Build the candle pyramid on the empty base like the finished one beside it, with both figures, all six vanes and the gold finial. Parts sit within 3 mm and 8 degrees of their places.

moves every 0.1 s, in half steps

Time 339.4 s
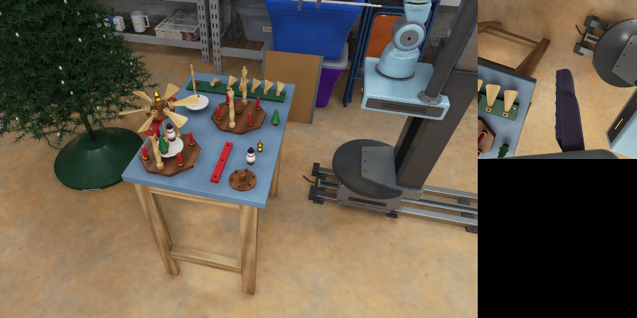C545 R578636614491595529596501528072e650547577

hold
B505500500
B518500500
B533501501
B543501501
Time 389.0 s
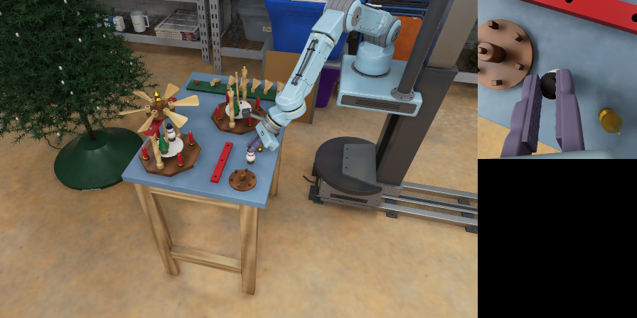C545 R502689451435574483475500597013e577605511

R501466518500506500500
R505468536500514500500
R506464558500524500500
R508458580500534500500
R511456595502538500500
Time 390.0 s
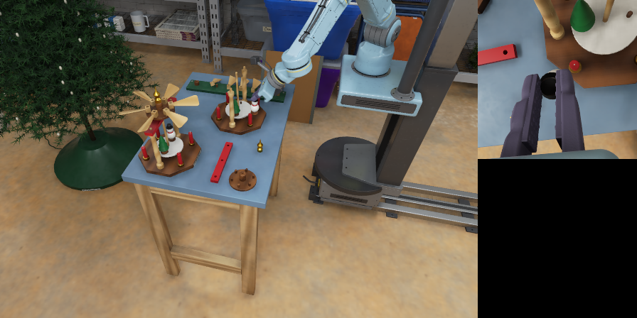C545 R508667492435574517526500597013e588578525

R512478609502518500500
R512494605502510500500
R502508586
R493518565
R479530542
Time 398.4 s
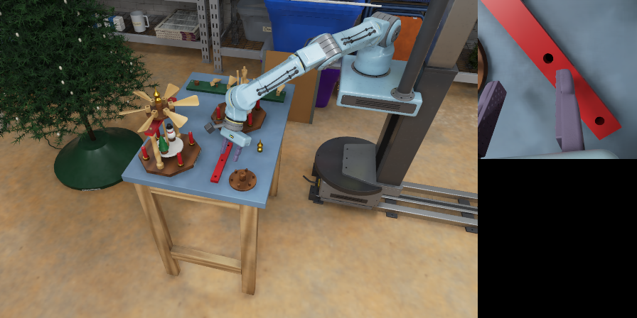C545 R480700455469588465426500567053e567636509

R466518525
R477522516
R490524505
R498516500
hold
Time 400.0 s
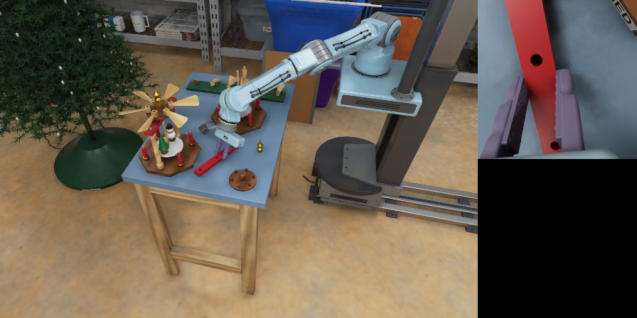C545 R476703458469588465425500567025e562644514

R507456508500498500500
R513450517500494500500
R524434526500492500500
R531420538500490500500
R537408545500486500500
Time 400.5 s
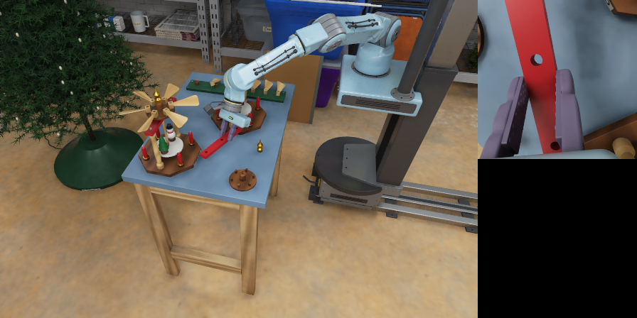C545 R481685465471588463421500561025e568621512

R540402549500486500500
R540402549502486498500
R540400547502484498500
R540400549500486500500
R538402553500486500500
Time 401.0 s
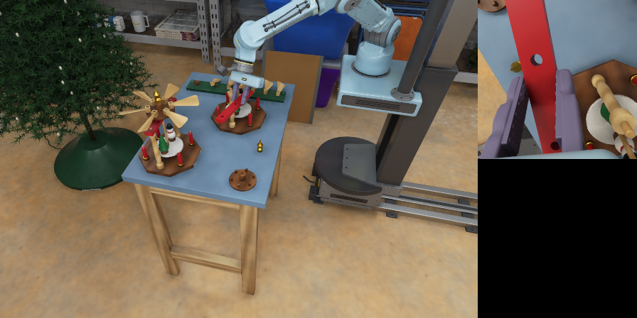C545 R493658478476588459413499549025e579592520

R533418568500484498500
R524442586500484498500
R516468603500486500500
R508490612502486500500
R504500602500488500500
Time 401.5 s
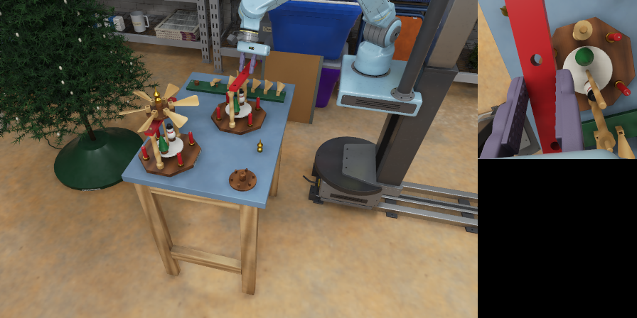C545 R498648504482588456407499537025e583575535

R504500586500490500500
R505498562500492500500
R501500542500494498500
R500500522
hold
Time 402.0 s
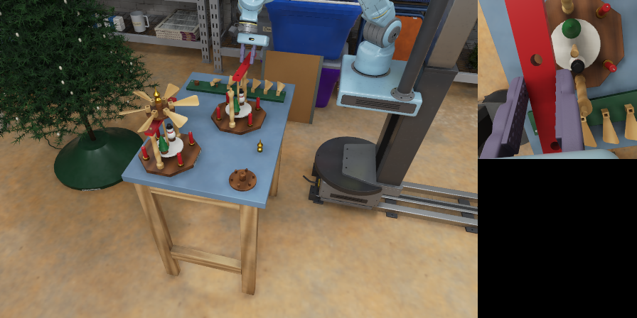C545 R499648517485588455405500531025e582572544

hold
hold
R486502507
R471504512500500502500
R465508515500498502500
R473510512
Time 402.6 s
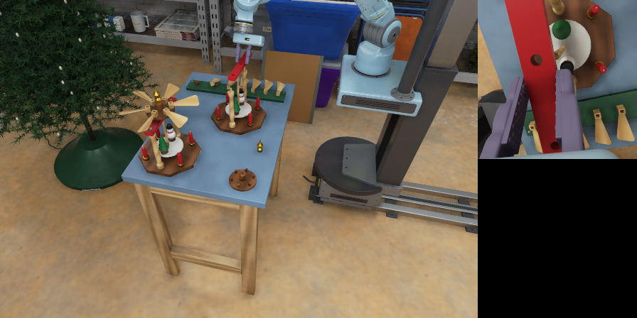C545 R494649519485588455405499531025e578575544

R482512507
R492514503
R500510500
hold
hold
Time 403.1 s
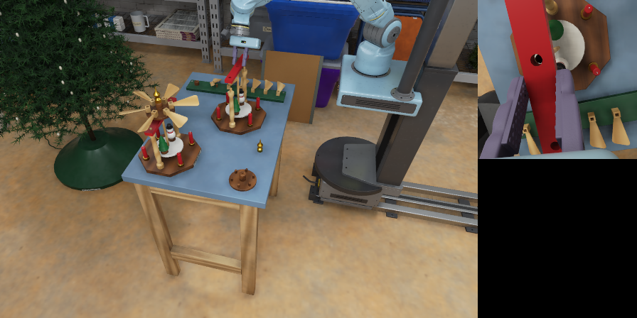C545 R492651520485588455405499530025e576577544

hold
hold
R500504500
R500510500
R500512500
R500510502
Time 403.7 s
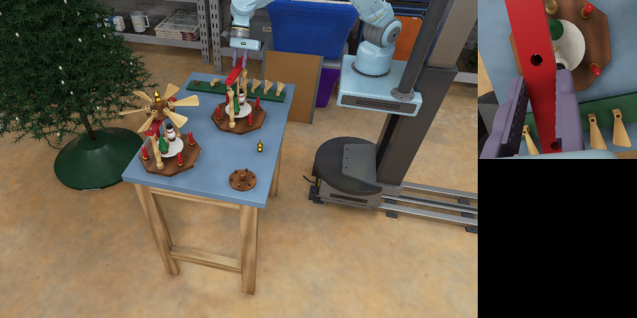C545 R492653520485588455405499531025e576577544

R500510502
R500512500
R500512500
R500512500
R500512500
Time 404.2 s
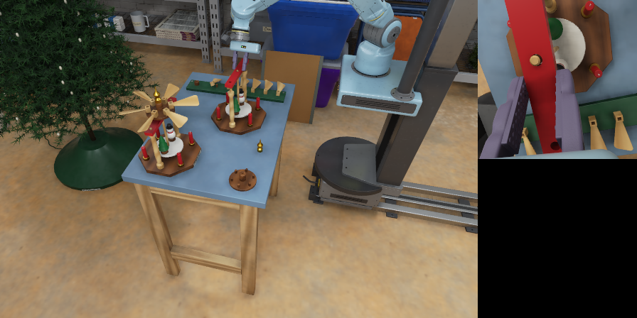C545 R492656520485588455405499531025e575578544

R500512500
R500510500
R500510500
R500510500
R500510500
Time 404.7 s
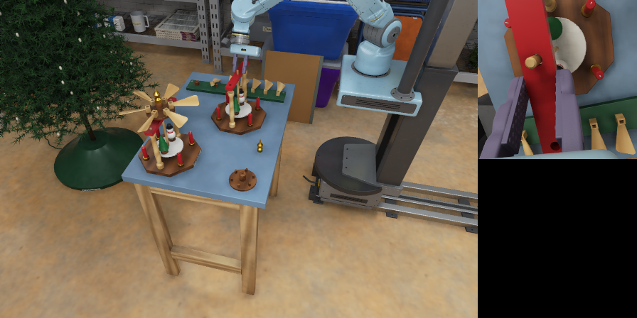C545 R492659520485588455405499531025e574579544

R500514500
R500498500
hold
hold
hold
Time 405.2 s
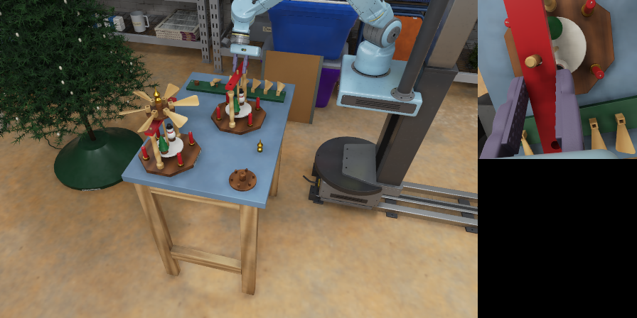C545 R492659520485588455405499531025e574579544

hold
hold
R500502500
R500506500
R500510500
R500510500
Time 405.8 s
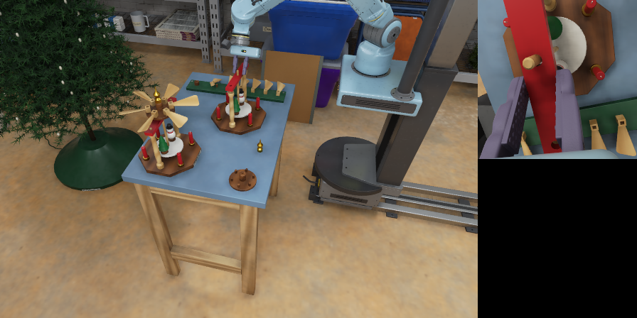C545 R492660520485588455405499530025e573580544

R500510500
R500510500
R500512500
R500512500
R500510500
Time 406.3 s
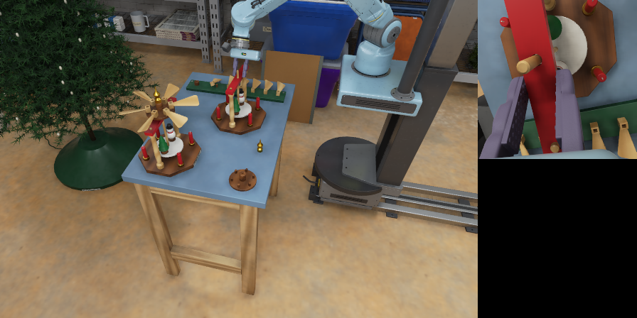C545 R492663520485588455405499531025e573581543

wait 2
R500508500
R500512500
R500516500
R498500500
R500500500
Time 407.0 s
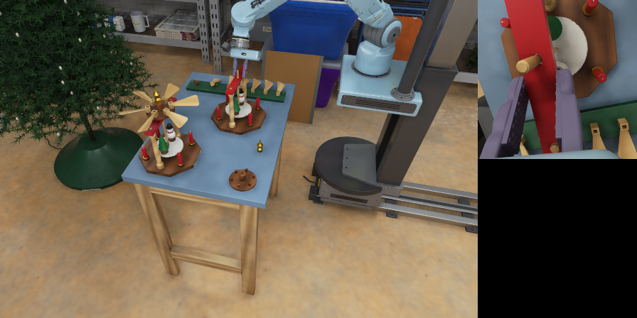C545 R492663520485588455405499531025e572581544

hold
hold
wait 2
R500502500500500500511
hold
hold
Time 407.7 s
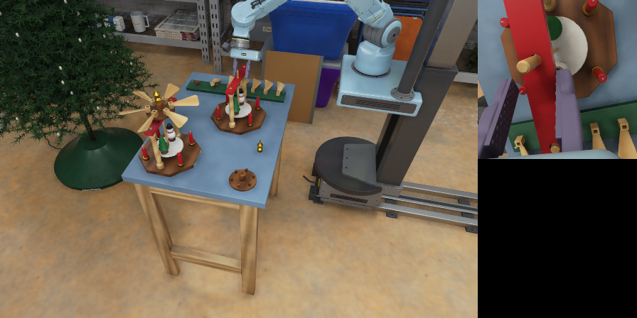C545 R492663520485588455405499531036e572581543

hold
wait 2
R498484504500500500510
R496468500
R486466479498502502500
R476474448496506502500
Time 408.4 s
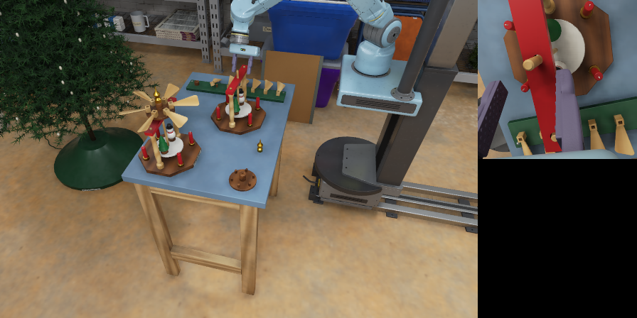C545 R491658518484588455405499531046e573580543

R464480420494508502500
R457482407492508503500
R456486397492508503500
R458488395492510503500
R464498390490512505500
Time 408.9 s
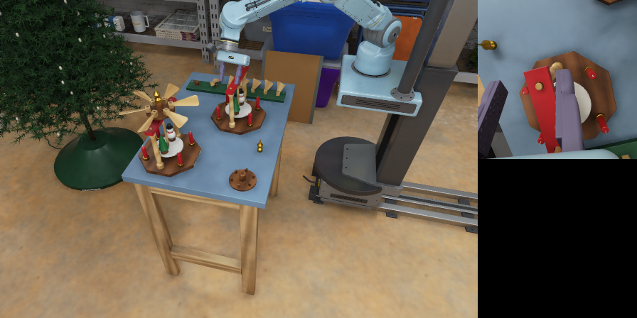C545 R481653496479585451407499538046e568591534

R474512392490512505500
R488528393490510505500
R502544398490510505500
R517558404490512507500
R526568414492510507500
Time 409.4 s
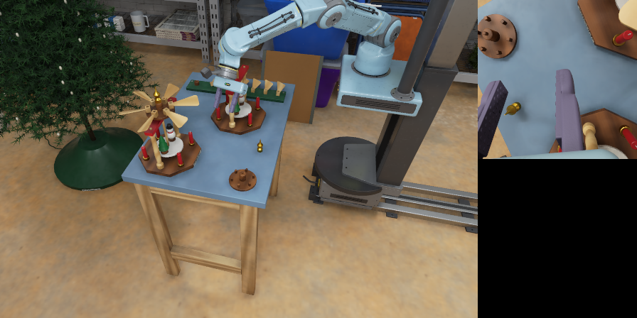C545 R478662464470579446413500549046e568606521

R532574419492510505500
R534578421492510505500
R537574425492510505500
R535570429492510505500
R531566434494508504500
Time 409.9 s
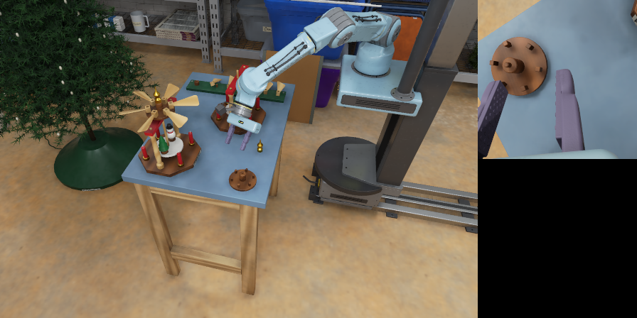C545 R487682443462573444418500557046e574617508

R524554446496506504500
R519540460496504502500
R514526473496504500500
R507512485
hold
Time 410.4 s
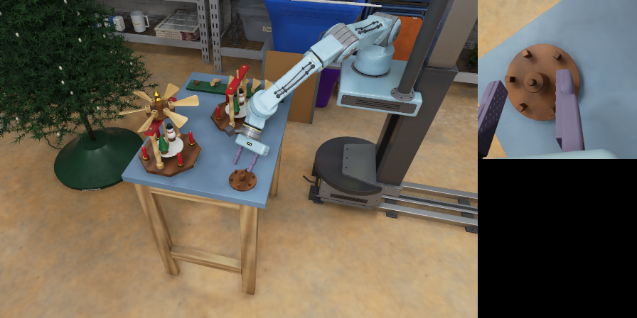C545 R492692433458571444420500560046e577625502

hold
R508508493500498502486
R513518485
R511524485500498502500
R506526494
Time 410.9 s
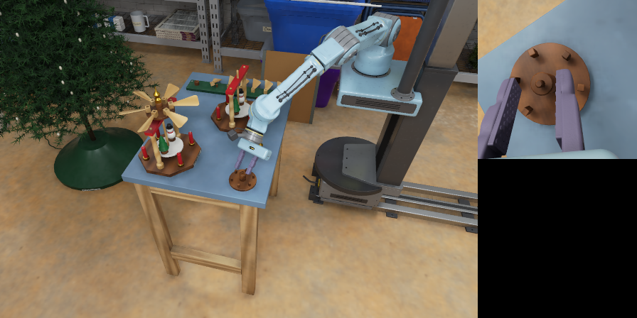C545 R493695430458570443419499559032e578627501

R504528498
R502526498
R502524498
R502520500
R502512500
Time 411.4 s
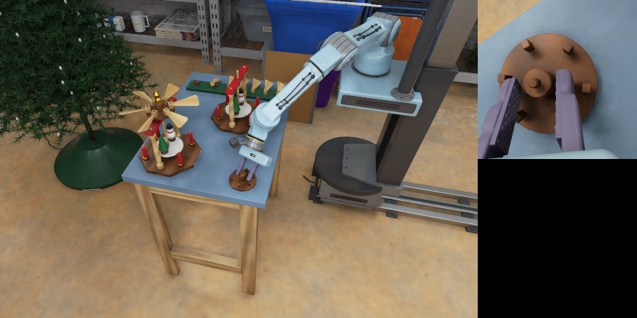C545 R494702430458570443419499559032e577631501

hold
hold
hold
R498498500500500500468
hold
R500500500
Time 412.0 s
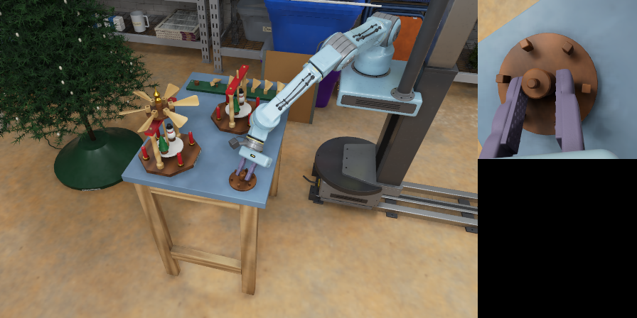C545 R494702430458570443419499559021e577632501

hold
hold
hold
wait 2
R500486500
R500470502
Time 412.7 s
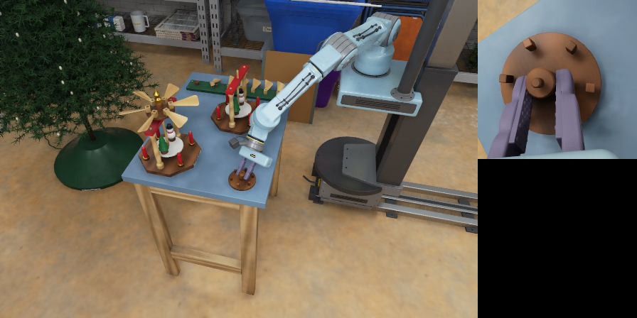C545 R494701430458570443419499559021e577631501

R505460516
R512460533
R520452555
R527444572500498500500
R532438584
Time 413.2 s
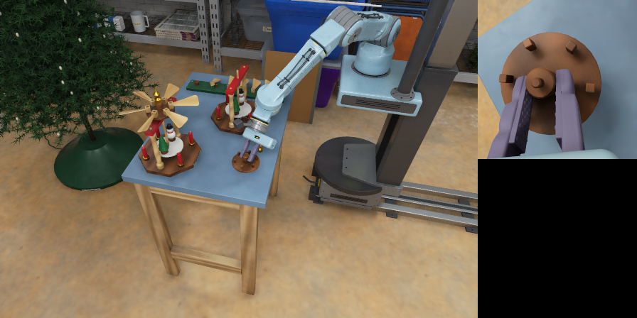C545 R498689441458570443419499559021e578610507

R533434592500498498500
R531432596500496498500
R525434596
R517434597502498500500
R511434599e526428558
